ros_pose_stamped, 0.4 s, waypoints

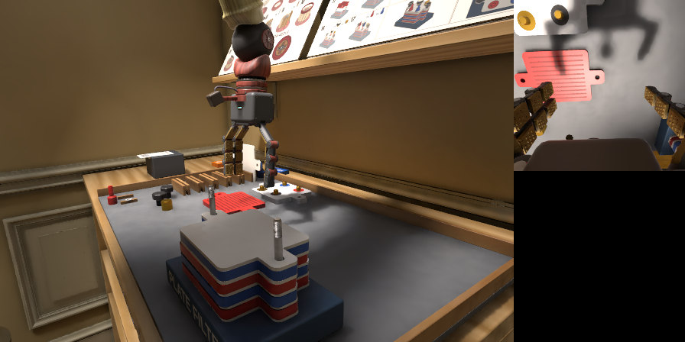R 579 279 85, -9 -3 -100, 16 -99 1, 132. Camera 350 -313 252, 38 90 -23, 92 -39 -4
pose: {position: {x: 0.5794, y: 0.2789, z: 0.0846}, orientation: {x: 0.996, y: 0.079, z: -0.047, w: 0.010}}
gripper: {position: 0.1320}

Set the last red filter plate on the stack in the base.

pose: {position: {x: 0.6033, y: 0.3625, z: 0.0677}, orientation: {x: 0.997, y: 0.079, z: -0.004, w: 0.001}}
